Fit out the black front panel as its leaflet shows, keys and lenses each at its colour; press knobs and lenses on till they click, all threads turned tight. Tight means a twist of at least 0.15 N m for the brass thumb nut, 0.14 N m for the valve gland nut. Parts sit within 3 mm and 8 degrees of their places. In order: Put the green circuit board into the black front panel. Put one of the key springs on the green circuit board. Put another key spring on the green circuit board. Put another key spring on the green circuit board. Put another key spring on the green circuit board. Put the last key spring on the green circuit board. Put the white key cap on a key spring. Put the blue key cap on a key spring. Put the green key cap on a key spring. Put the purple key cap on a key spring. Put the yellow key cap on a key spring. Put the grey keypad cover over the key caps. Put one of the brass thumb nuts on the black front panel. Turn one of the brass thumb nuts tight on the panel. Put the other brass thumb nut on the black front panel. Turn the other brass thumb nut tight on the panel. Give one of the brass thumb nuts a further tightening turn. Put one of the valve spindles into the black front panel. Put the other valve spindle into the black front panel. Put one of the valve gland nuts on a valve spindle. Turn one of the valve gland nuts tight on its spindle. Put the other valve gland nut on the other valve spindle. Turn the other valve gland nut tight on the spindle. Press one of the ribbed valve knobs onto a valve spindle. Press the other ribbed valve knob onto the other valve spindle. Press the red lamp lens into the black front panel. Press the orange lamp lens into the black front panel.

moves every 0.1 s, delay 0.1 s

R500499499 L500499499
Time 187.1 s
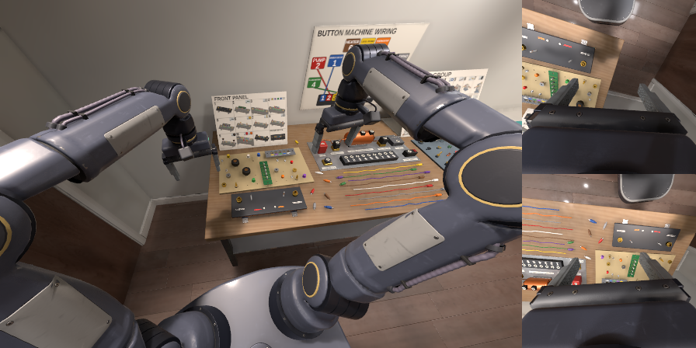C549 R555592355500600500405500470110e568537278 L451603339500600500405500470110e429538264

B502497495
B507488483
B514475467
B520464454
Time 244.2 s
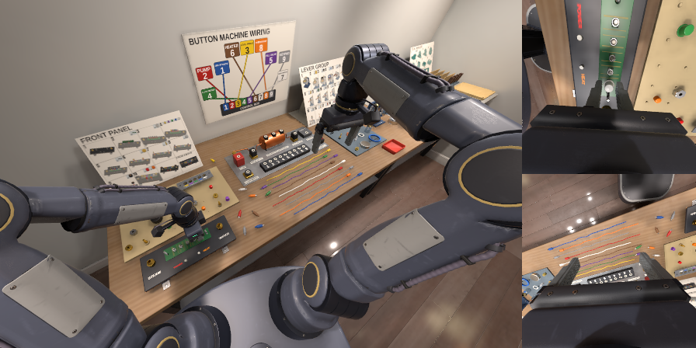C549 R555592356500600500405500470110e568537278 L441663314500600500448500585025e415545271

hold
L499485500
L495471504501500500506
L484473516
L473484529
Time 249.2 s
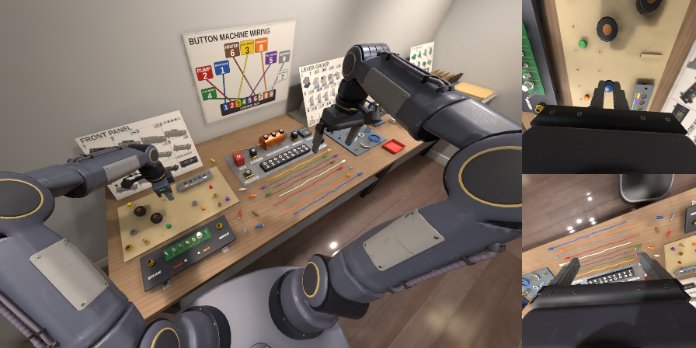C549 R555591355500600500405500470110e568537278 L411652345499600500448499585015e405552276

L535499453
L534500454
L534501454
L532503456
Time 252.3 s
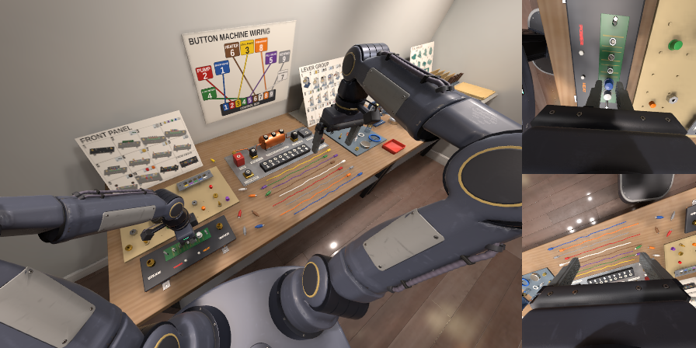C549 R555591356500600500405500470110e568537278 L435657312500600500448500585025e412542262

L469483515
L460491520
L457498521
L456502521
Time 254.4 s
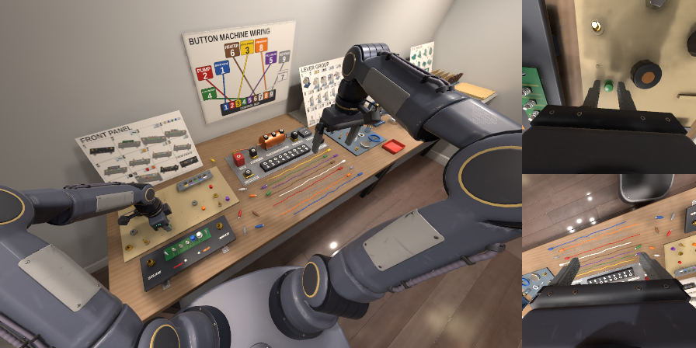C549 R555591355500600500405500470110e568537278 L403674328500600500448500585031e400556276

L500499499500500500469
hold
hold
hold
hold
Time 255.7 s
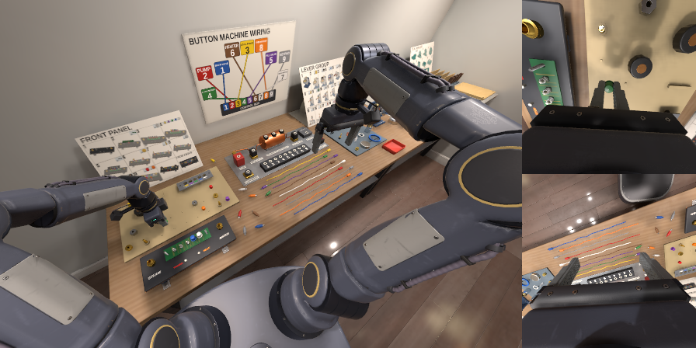C549 R555591355500600500405500470110e568537278 L406658327500600501448499585015e403549266

L532477475
L538488471
L541496470
L538505471
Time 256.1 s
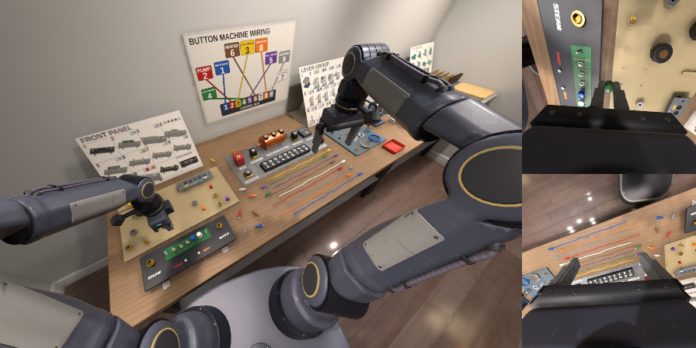C549 R555591356500600500405500470110e568537279 L421652315500600500448499585015e409542257

L533511474
L520516484
L509519493
L502513498
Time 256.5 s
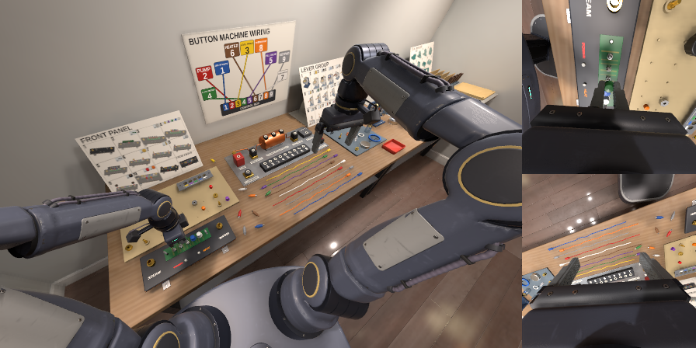C549 R555591356500600500405500470110e568537279 L431659308500600500448500585015e411542259

hold
hold
hold
hold
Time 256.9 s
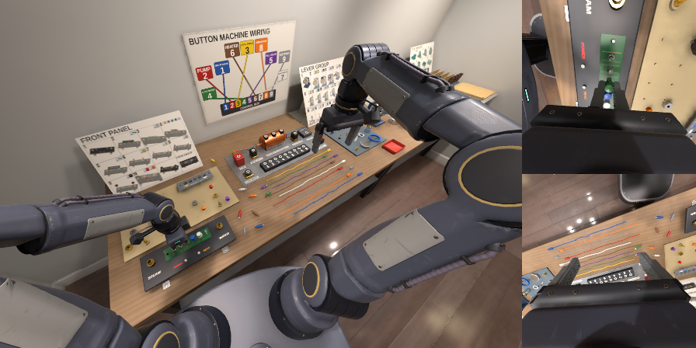C549 R555591356500600500405500470110e568537278 L431660308500600500448500585015e411542260

L500502499
L501504499
L501507500
L500507500
L500505499
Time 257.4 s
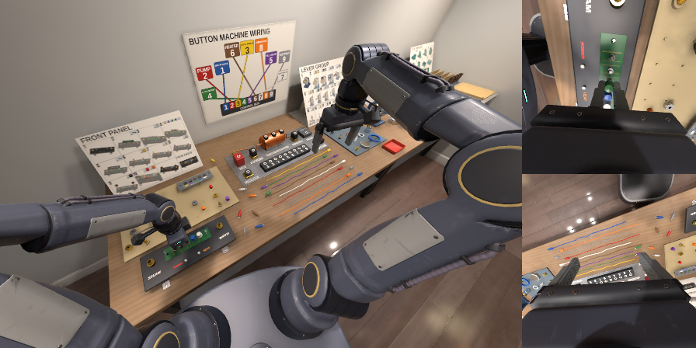C549 R555591356500600500405500470110e568537278 L431662308500600500448500585015e410543263

hold
hold
hold
L500499499500500500510
hold
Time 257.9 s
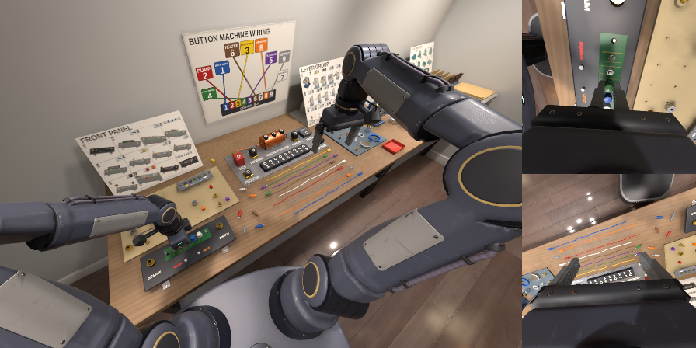C549 R555591356500600500405500470110e568537278 L431663308500600500448500585015e410543263

hold
hold
hold
hold
L500487500
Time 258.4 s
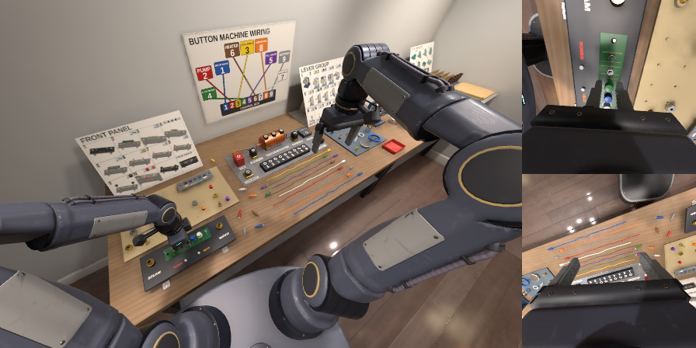C549 R555591356500600500405500470110e568537278 L431663308500600500448500585025e410543263

L501475503500500500506
L509475517
L518483531
L524491541
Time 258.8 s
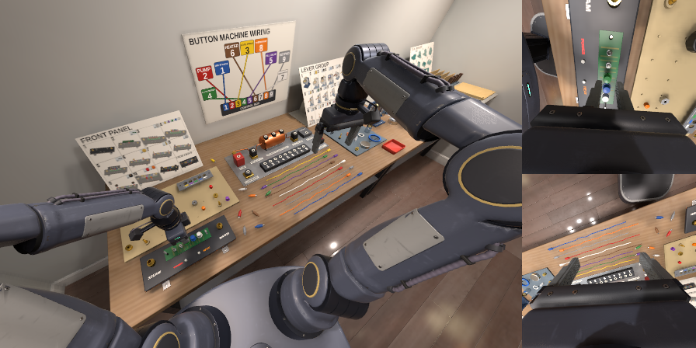C549 R555591356500600500405500470110e568537279 L433654313500600500448500585031e412542262

L525497544
L525499543
L525499543
L525499543
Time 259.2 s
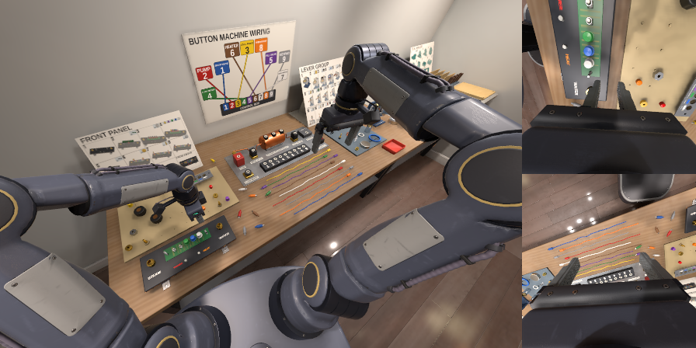C549 R555591356500600500405500470110e568537278 L444653332500600499448500585031e417548278

L525500544
L524501543
L523504542
L520514535
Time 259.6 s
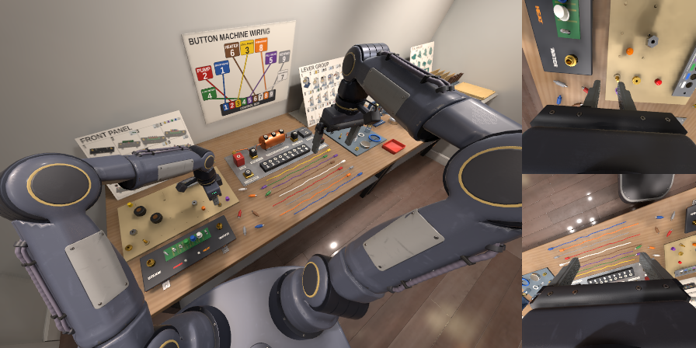C549 R555591355500600500405500470110e568537278 L455653351500600499448501585031e425557293

L515525526
L508527514
L503523505
L500512500
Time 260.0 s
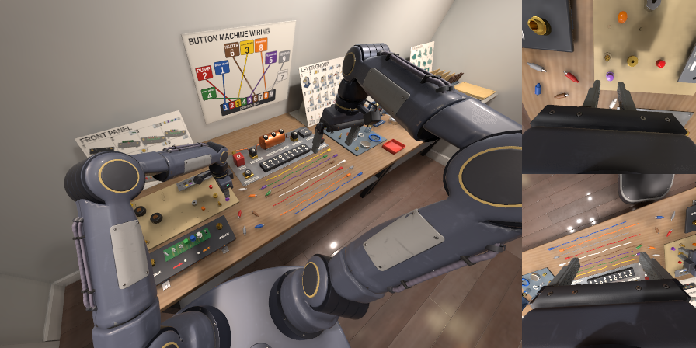C549 R555591355500600500405500470110e568537278 L461663361500600499448501585031e429565301

L499504499
hold
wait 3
L499499498
hold
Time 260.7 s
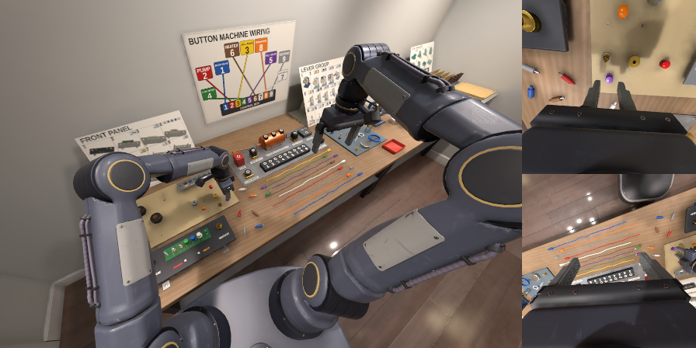C549 R555591355500600500405500470110e568537278 L461665361500600500448500585031e429566302

hold
hold
L499508499
L498516499
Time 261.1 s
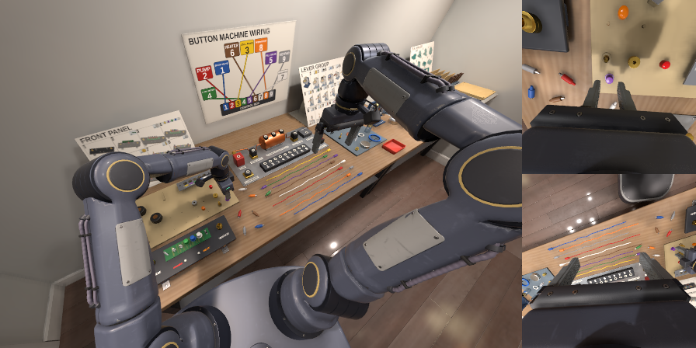C549 R555591355500600500405500470110e568537278 L460667361500600500448500585031e429566302

L498519499
L499516499
L499508499
hold
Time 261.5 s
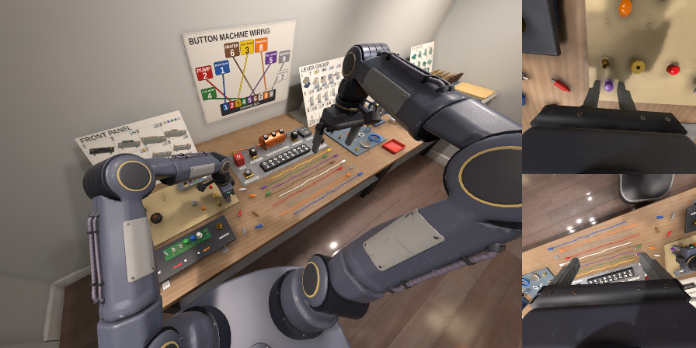C549 R555591355500600500405500470110e568537278 L460673361500600500448500585031e429569305

L500500499
L500500499501500500469
L500499499
hold
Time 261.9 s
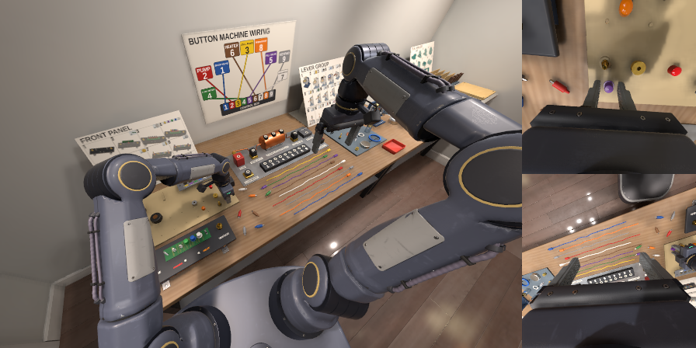C549 R555591355500600500405500470110e568537278 L460673361500600501448499585031e430569304

hold
hold
hold
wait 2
L500486499
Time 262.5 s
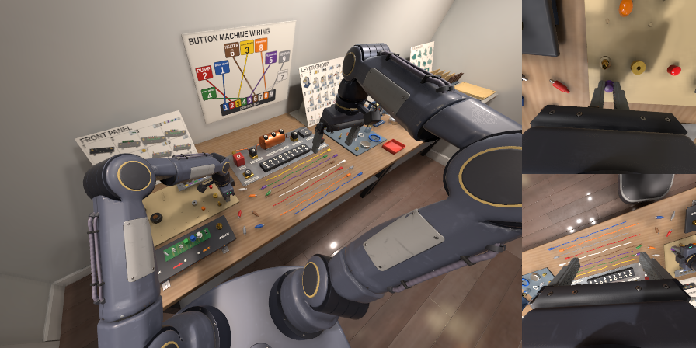C549 R555591355500600500405500470110e568537278 L460673361500600500448499585015e430569304

L499472498
L497460494
L493457488
L485463477e483477474
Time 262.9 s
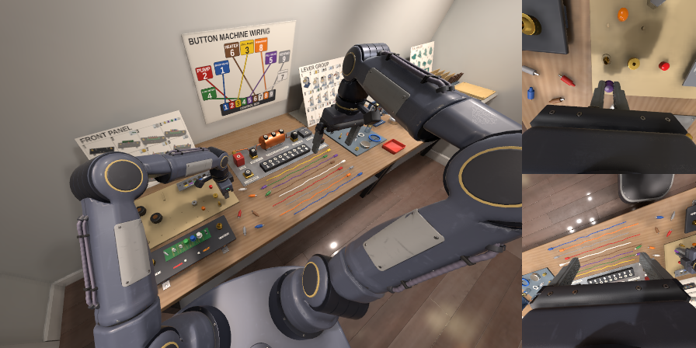C549 R555591355500600500405500470110e568537278 L459661360500600501448499585015e427561297

L479476466
L474487459
L474495457
L474499455
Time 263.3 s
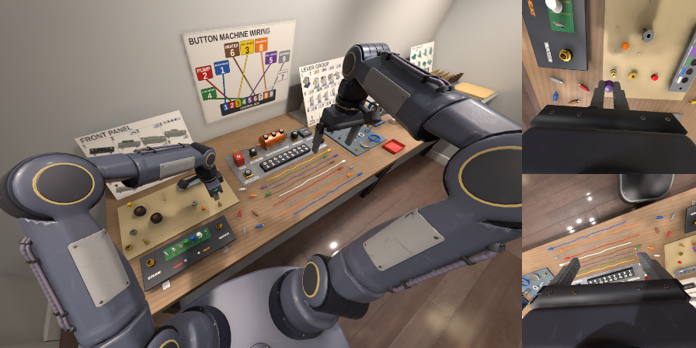C549 R555591355500600500405500470110e568537278 L450651345500600501448499585015e418551283

L474500455
L473500456
L473500456
L473499456
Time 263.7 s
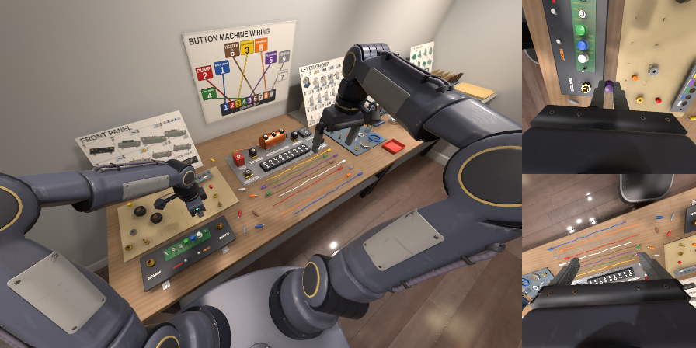C549 R555591355500600500405500470110e568537278 L439652326500600501448499585015e412544267

L474500457
L475505459
L479511464
L487516477
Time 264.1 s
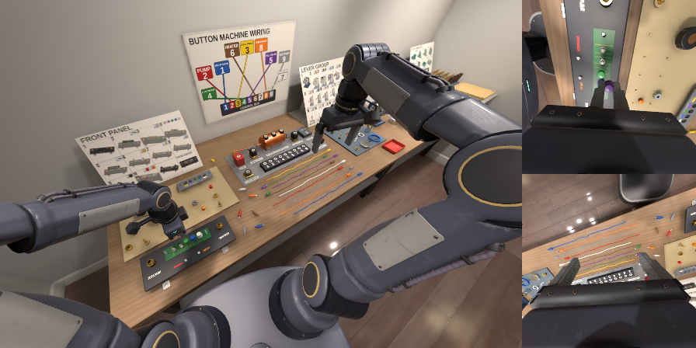C549 R555591356500600500405500470110e568537279 L428653309500600501448499585015e410541253

L495519490
L499512498
L500504499
L500499499500500500500
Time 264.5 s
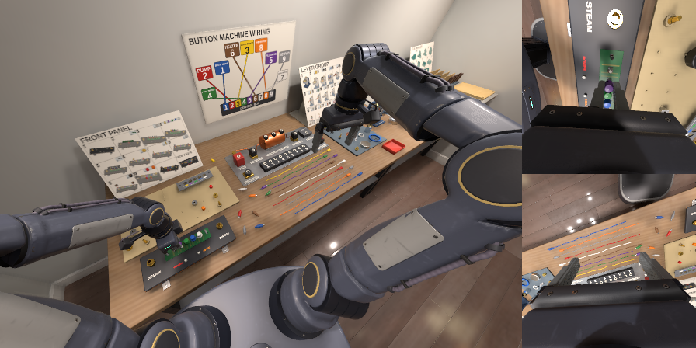C549 R555591356500600500405500470110e568537278 L425659305500600500448500585015e409542255

hold
hold
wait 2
L501500500
hold
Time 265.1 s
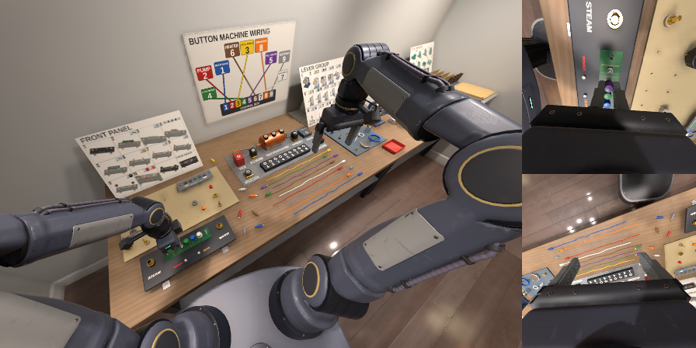C549 R555591356500600500405500470110e568537278 L425659305500600500448500585015e409542256

hold
hold
L500502499
L500504499
L500507499
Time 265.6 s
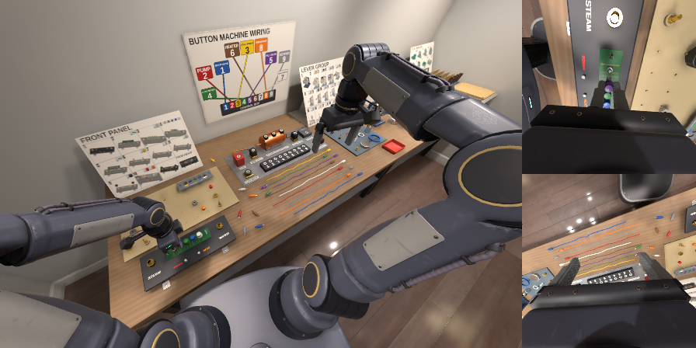C549 R555591356500600500405500470110e568537279 L425660305500600500448500585015e409542257

L500507499
L500504499
L500501499
hold
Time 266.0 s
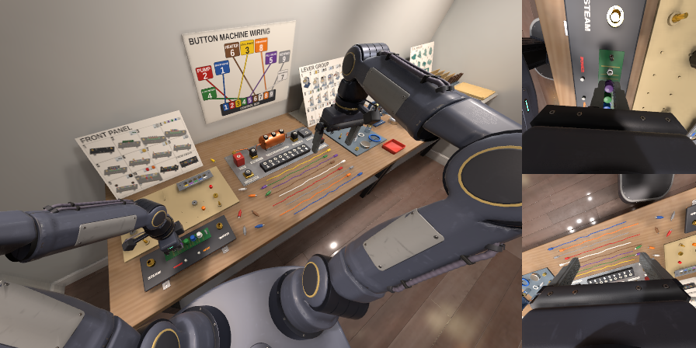C549 R555591356500600500405500470110e568537278 L425663305500600500448500585015e408543259

hold
L500500499500500500510
hold
hold
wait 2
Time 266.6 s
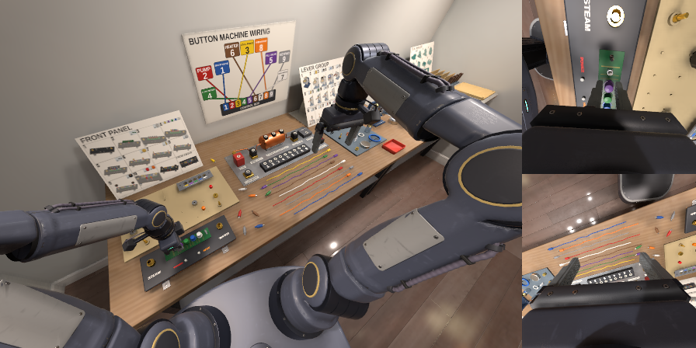C549 R555591356500600500405500470110e568537278 L425663305500600500448500585025e408543259

hold
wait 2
L499485500
L495472503500500500506
L480474512500501500500
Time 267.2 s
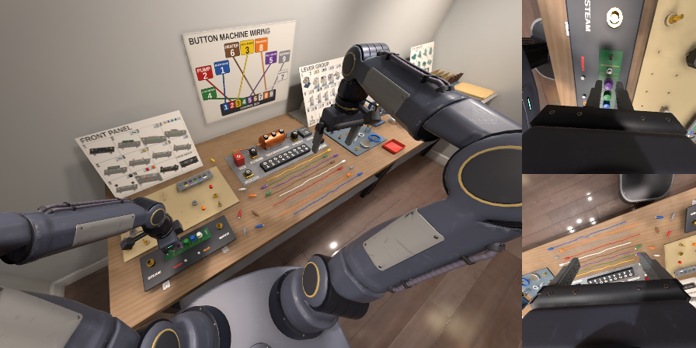C549 R555591356500600500405500470110e568537278 L425657306500600500448500585025e409541254

L465486521
L456493527500502500500
L455498528500502500500
L455500527500502500500
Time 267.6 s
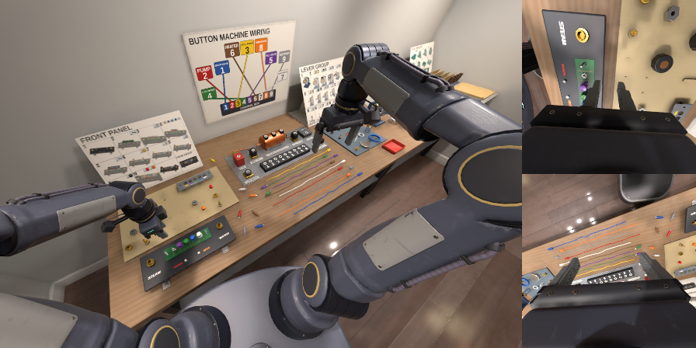C549 R555591356500600500405500470110e568537279 L408653317500600500450500587031e405544256

L454500528
L455499528501502501500
L456499528
L455499528500502501500
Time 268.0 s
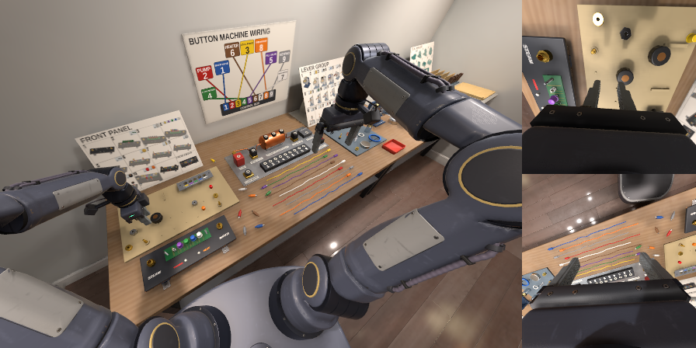C549 R555591356500600500405500470110e568537278 L388653329500600500452500588031e398551264

L455500528
L456500528501502500500
L455499528501502500500
L455500528500502501500
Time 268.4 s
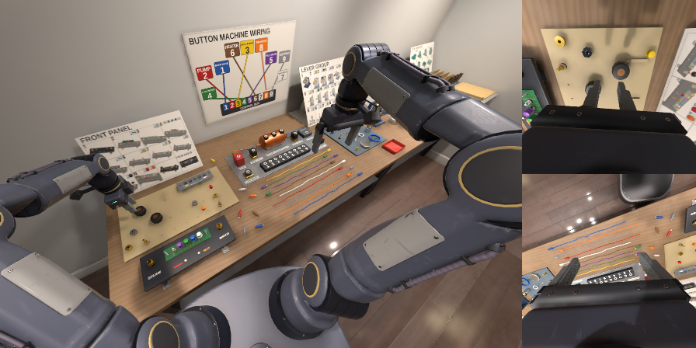C549 R555591355500600500405500470110e568537278 L369653342501600500455501589031e392562274

L457503528
L462513524501501501500
L470524518501501500500
L483527510
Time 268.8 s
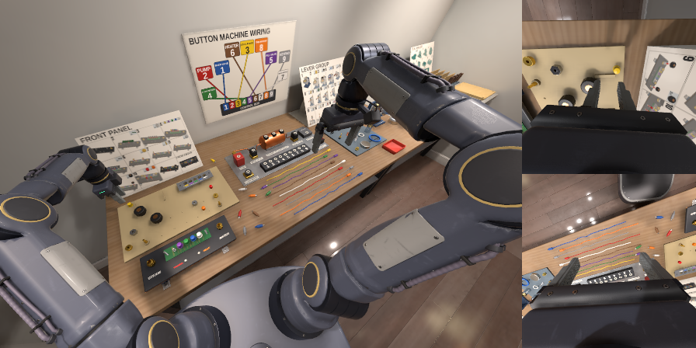C549 R555591355500600500405500470110e568537278 L352659352501600500457501590031e387579285

L494524504
L499514500
L500504499
hold
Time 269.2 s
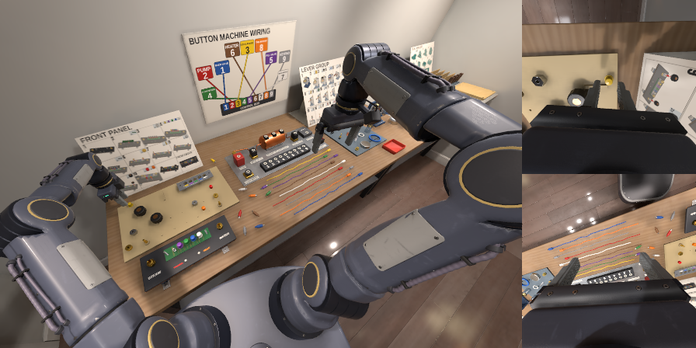C549 R555591355500600500405500470110e568537278 L351665353501600500457500590031e386583287

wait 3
L501499500
hold
hold
L501499499
hold
hold
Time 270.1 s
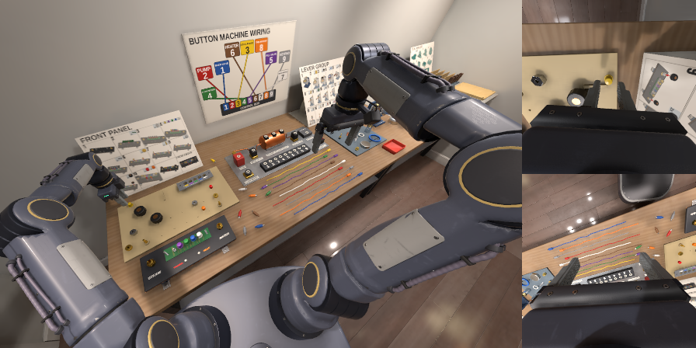C549 R555591355500600500405500470110e568537278 L351665353500600500457500590031e386583287

L502504500500506501500
L503510500500511501500
L503517499500509500500
L501520499
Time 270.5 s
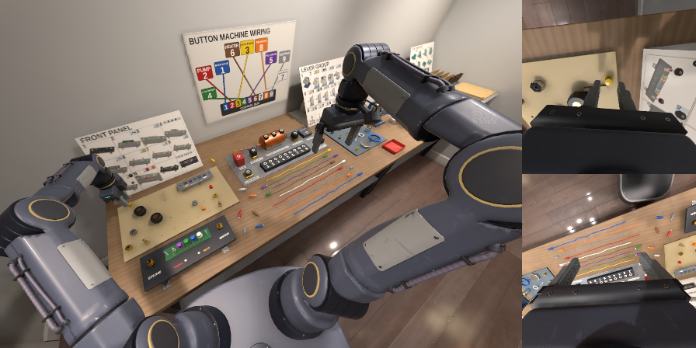C549 R555591355500600500405500470110e568537278 L352670354500600500466500594031e385585288

L500513499
L500504499
hold
L501499499500500500469
hold
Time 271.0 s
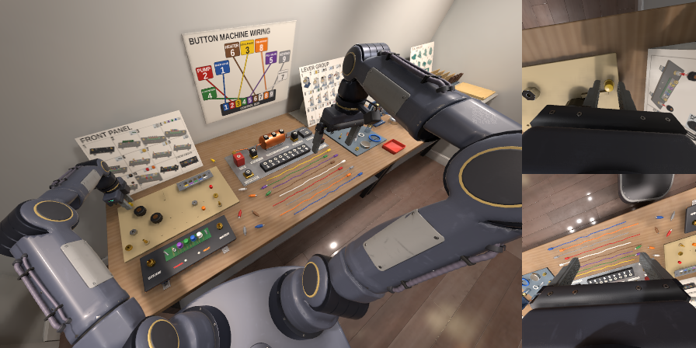C549 R555591355500600500405500470110e568537278 L352673354500600500467500594031e385587288

hold
hold
hold
L500499499
hold
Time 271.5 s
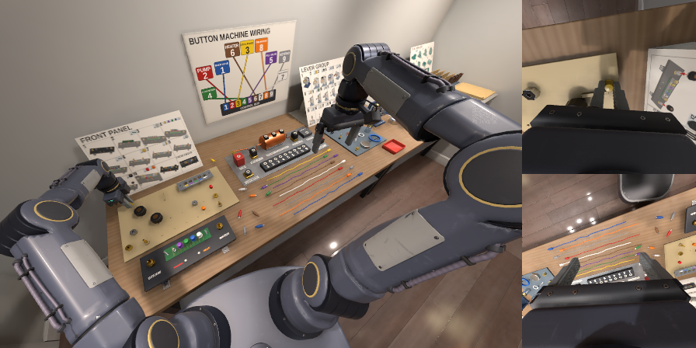C549 R555591355500600500405500470110e568537278 L352673354500600500467500594015e385587288

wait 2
L501484499
L502468499
L507456495500499500500
L514455489
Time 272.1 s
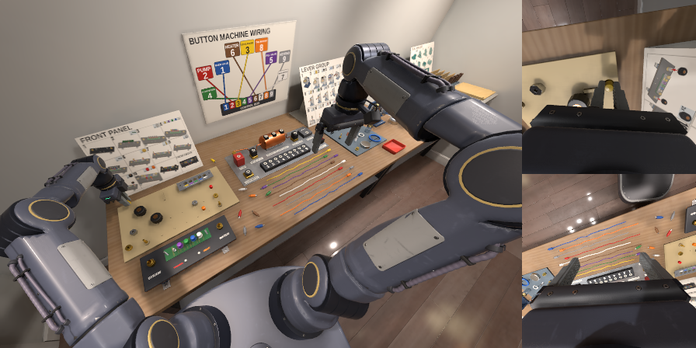C549 R555591355500600500405500470110e568537278 L352664353500600500467500594015e387580286

L526464479500498500500
L537477472500497500500
L543489468500496500500
L544497467500496500500
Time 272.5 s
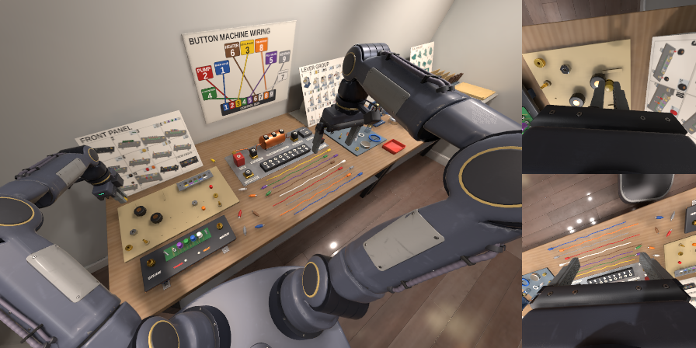C549 R555591355500600500405500470110e568537278 L364651344499600501463499593015e392562274

L544500467500496499500
L544500467499496499500
L545499467499496499500
L545499466500497500500
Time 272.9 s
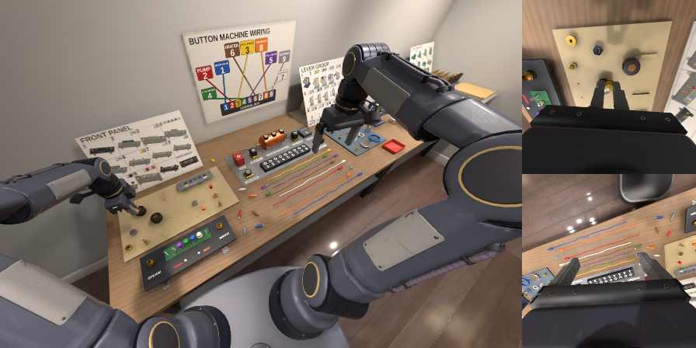C549 R555591355500600500405500470110e568537278 L384651330499600500457500590015e399550263

L544499466500497500500
L545500466500496499500
L544500467500496499500
L545500467500496499500
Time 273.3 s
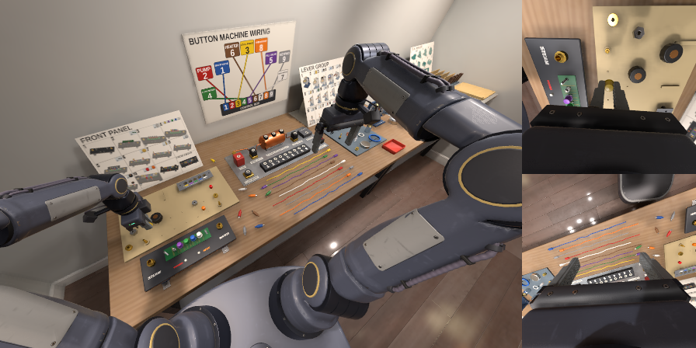C549 R555591356500600500405500470110e568537278 L403651316499600501452499588015e406543253

L543503468499496499500
L538509471499497500500
L524517482500498500500
L510521492
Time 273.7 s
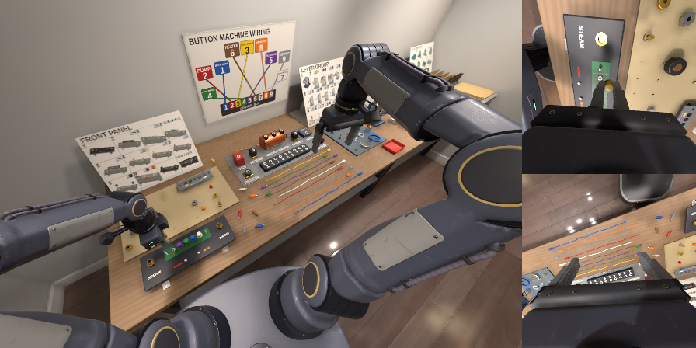C549 R555591356500600500405500470110e568537279 L420654303499600500448499585015e409540249

L503515497
L500504499
hold
hold
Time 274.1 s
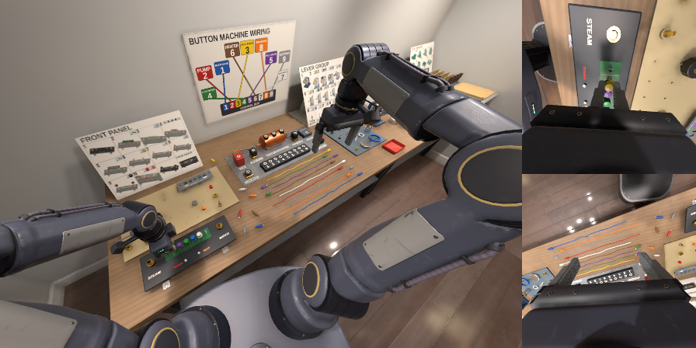C549 R555591356500600500405500470110e568537278 L421659302500600500448500585015e409541252

hold
hold
L499500499
hold
L499500499
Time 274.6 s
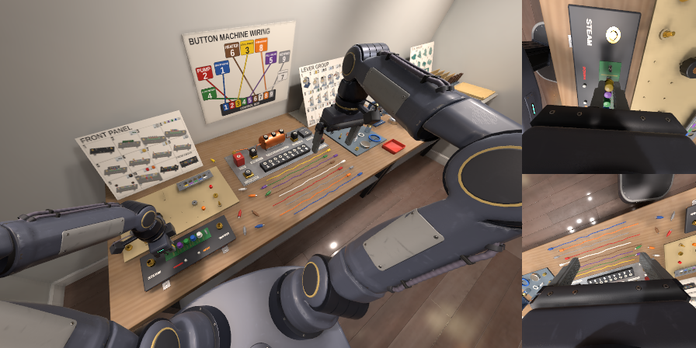C549 R555591356500600500405500470110e568537279 L421659302500600500448500585015e409541252

hold
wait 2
L501502500
L501505500
L500507499
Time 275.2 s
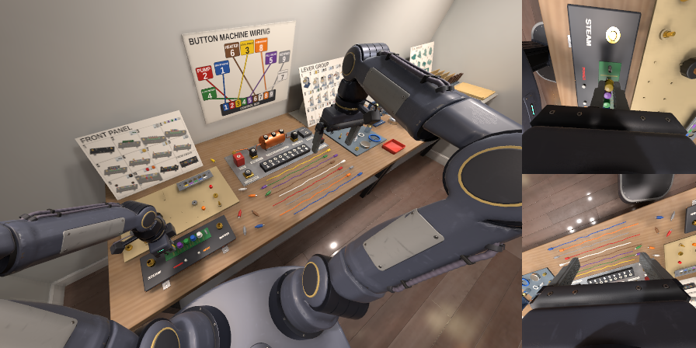C549 R555591356500600500405500470110e568537279 L421660302500600500448500585015e408542254

L500507498
L500504499
hold
L500500499
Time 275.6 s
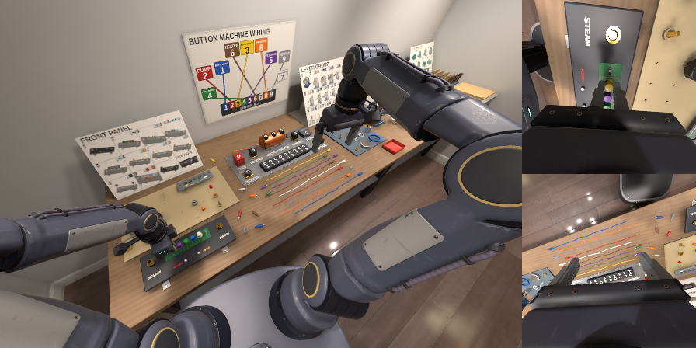C549 R555591356500600500405500470110e568537278 L421663302500600500448500585015e408542255

hold
L500500499500500500510
hold
hold
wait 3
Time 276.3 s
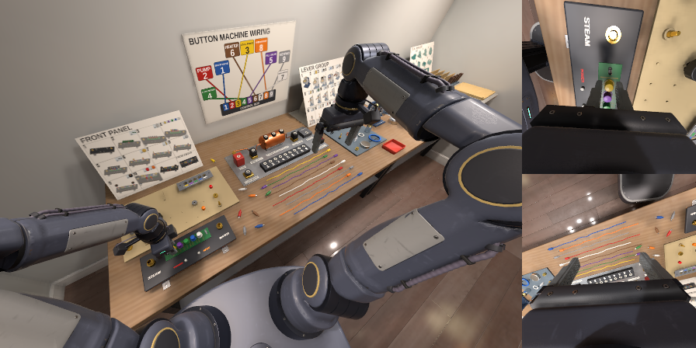C549 R555591356500600500405500470110e568537278 L421663302500600500448500585025e408542255

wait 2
L500485500
L500473504500500499540
L499475521500500500540
L498484539500500500540
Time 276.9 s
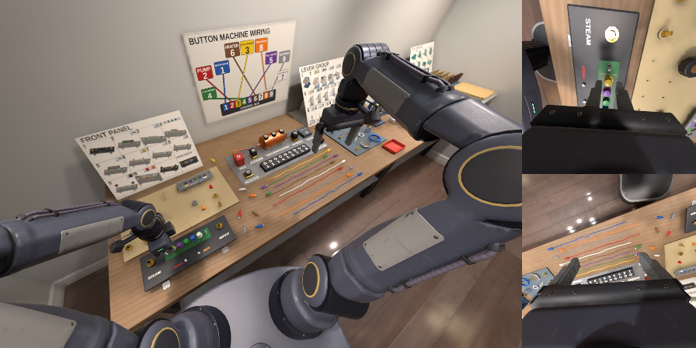C549 R555591356500600500405500470110e568537279 L420655304500600500447500585025e409541252

L498493548500500500540
L498497552500500500540
L497499551500500500536
L497499552e495520538
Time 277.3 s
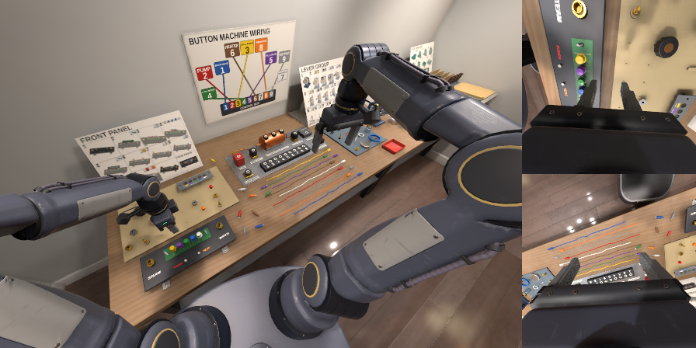C549 R555591356500600500405500470110e568537278 L420653325500600500448500585058e407546267

L498500552
L497500552
L497499551
L497499551
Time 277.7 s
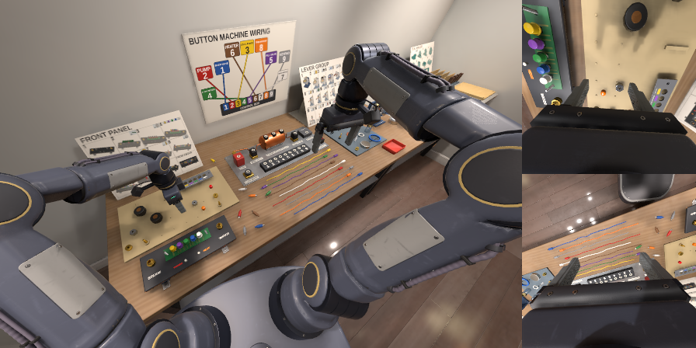C549 R555591355500600500405500470110e568537278 L419653348500600499448501585072e407556283

L498500552
L498500551
L497500552501499500500
L497503551
